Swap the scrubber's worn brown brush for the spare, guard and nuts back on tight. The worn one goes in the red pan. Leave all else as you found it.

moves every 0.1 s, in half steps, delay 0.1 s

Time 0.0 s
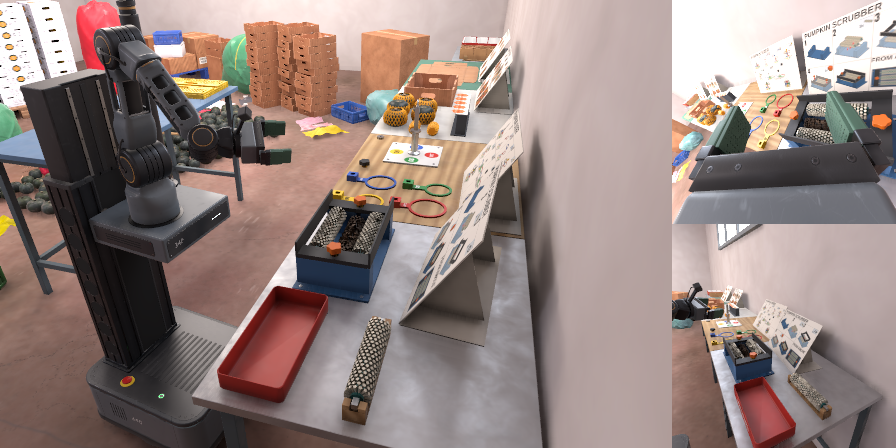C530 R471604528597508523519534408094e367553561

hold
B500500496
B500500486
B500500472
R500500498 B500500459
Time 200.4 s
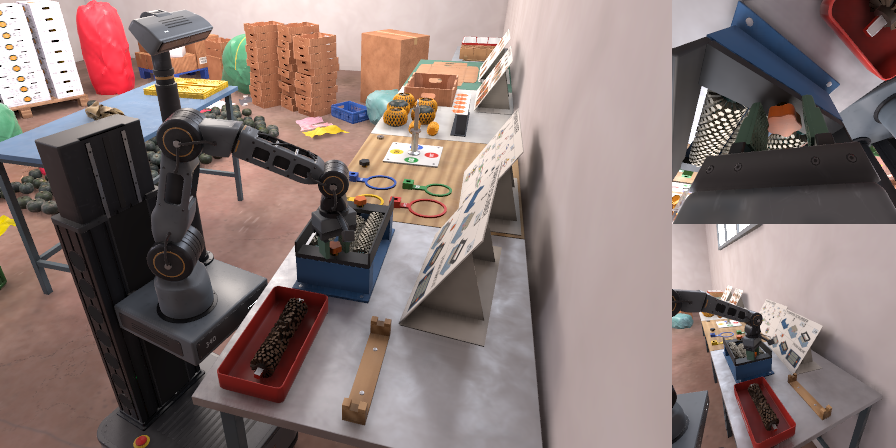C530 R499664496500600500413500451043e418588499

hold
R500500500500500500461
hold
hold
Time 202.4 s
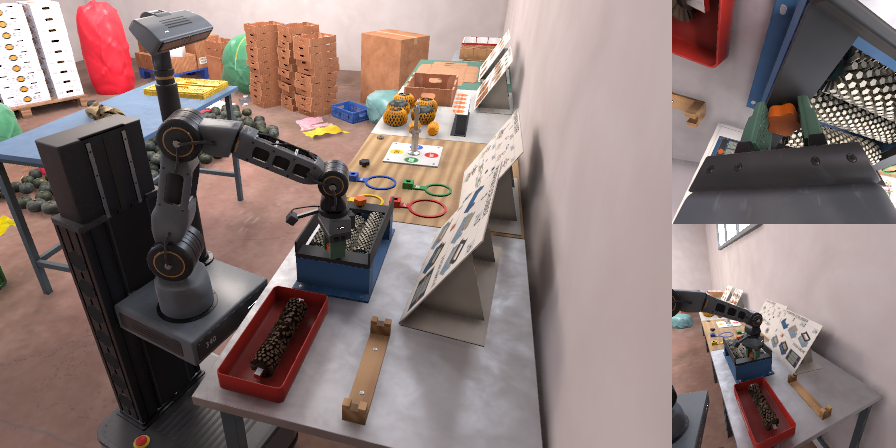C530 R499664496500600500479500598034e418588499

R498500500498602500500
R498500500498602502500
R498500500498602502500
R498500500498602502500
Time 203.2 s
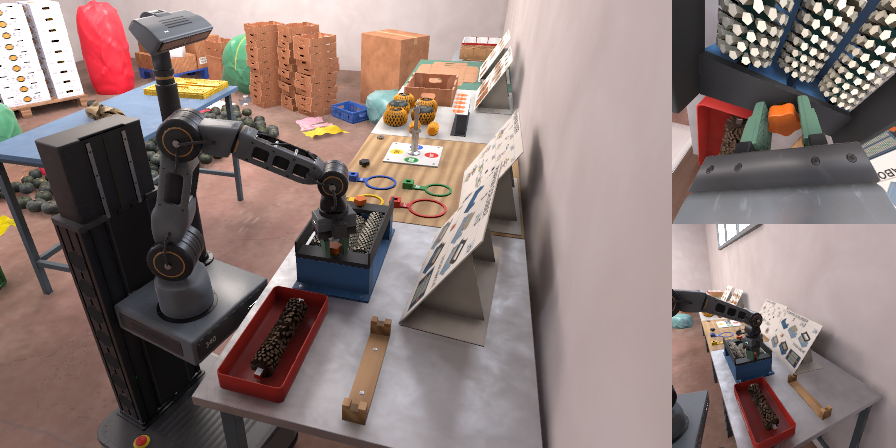C530 R499664496501600500597499523034e417588499

R498500502500602502500
R498500502500602502500
R498500502500602502500
R498500502500602502500
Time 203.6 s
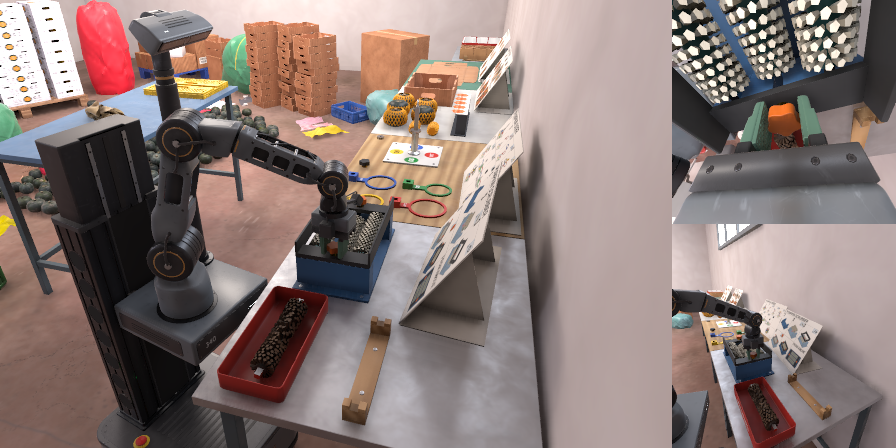C530 R499664496501600500586499449034e417588499

R498500502500602502500
R500500502500596502510
R500500502500560502509
R500500502500522502500
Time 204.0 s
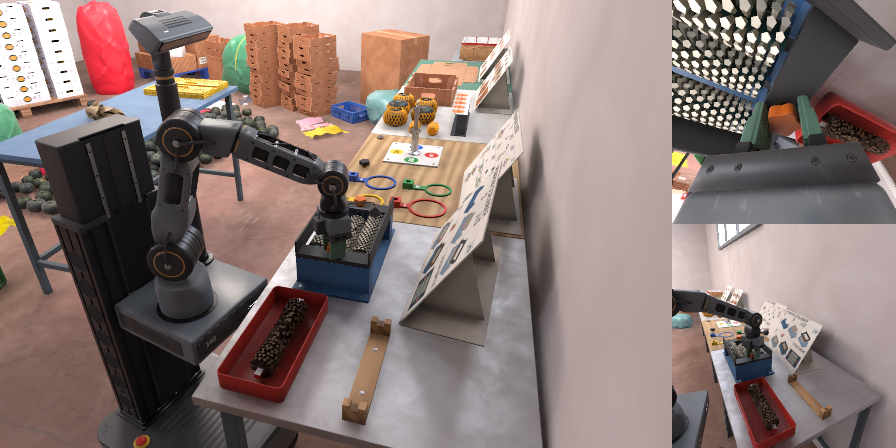C530 R499664496500600500528500404034e418588499

hold
R500500500500492500500
R500500498500456500500
R500500500500418500500
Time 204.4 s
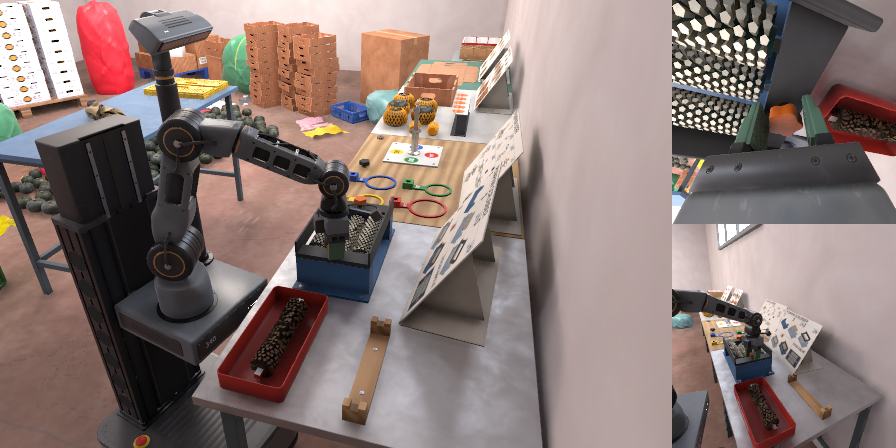C530 R499664497500600500521500402043e418588499

R500500500500402500500
R498500500502398500500
R500500500502396500500
R500500500500398500500
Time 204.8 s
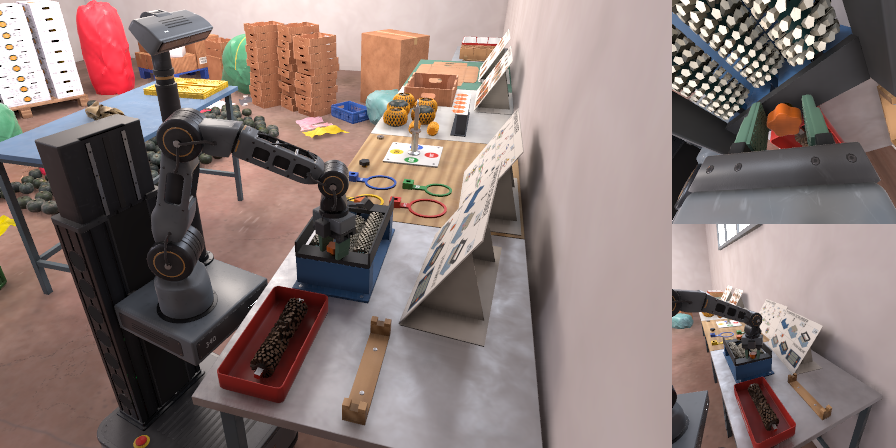C530 R499664497500600500578500437043e418588499

R500500500500398500500
R500498500500398500500
R500500498500398500500
R500500500500398500500
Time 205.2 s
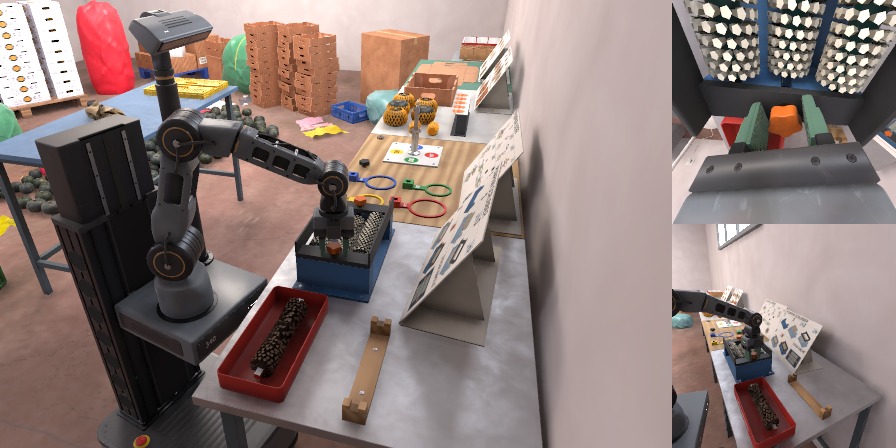C530 R499664497500600500600500509043e418588499

R500500500500396500500
R500500500500396500500
R500500500500396502500
R500500500500398502500
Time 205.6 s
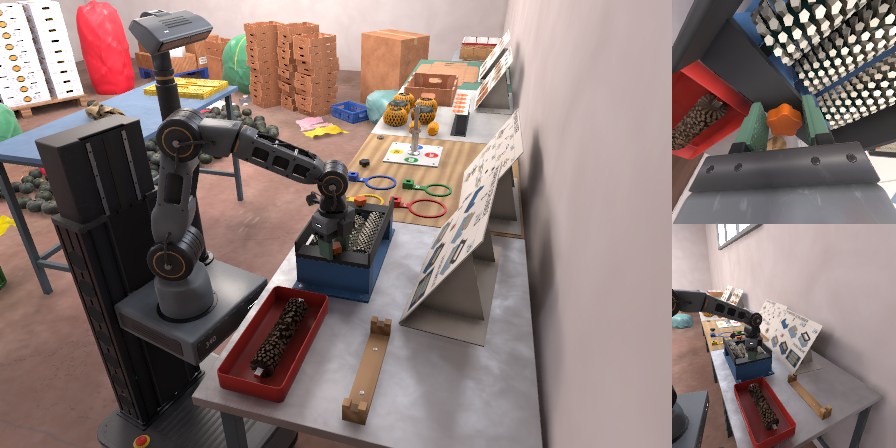C530 R499664497501600500565500576043e417588499

R500500500502398500500
R500500500502398500500
R500500500500396500500
R500500500500396500500
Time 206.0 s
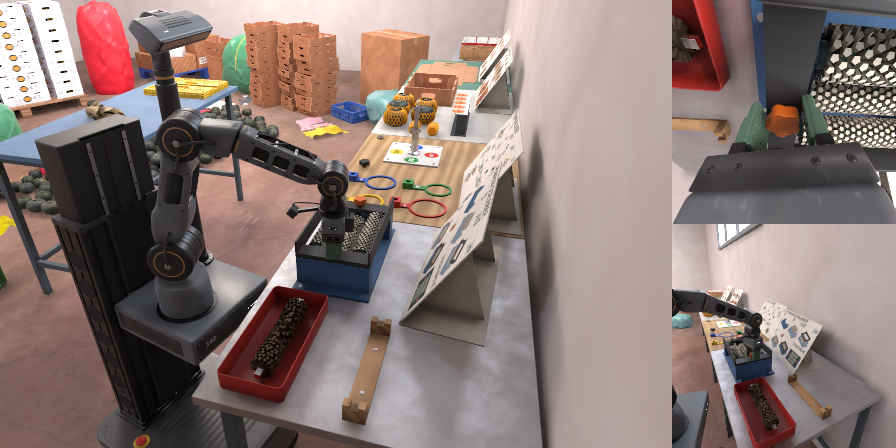C530 R499664497500600500494500600043e418588499

R500500500500398500500
R500500498500398500500
R500500500500398500500
R500498500500396500500
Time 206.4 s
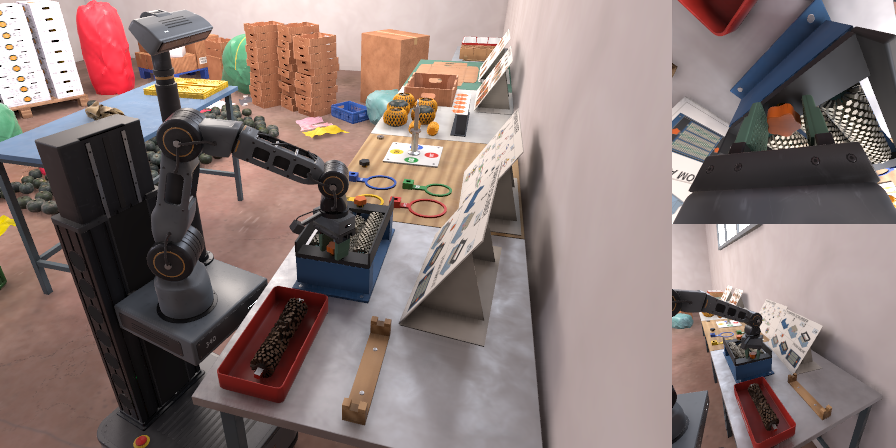C530 R499664496500600500426500567043e418588499

R500498500500398500500
R500500500502398500500
R500500500502398500500
R500500500500404500500
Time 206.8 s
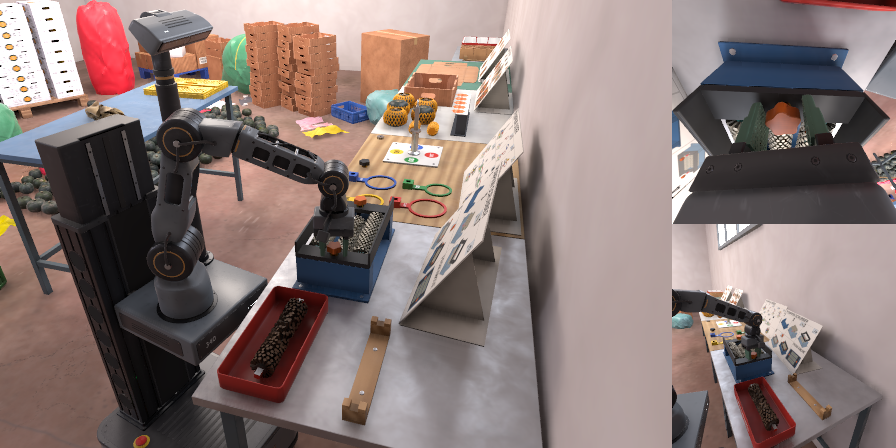C530 R499664497500600500400500496043e418588499

R500500500500440500500
R500500500500478500500
hold
R500500500500502500460
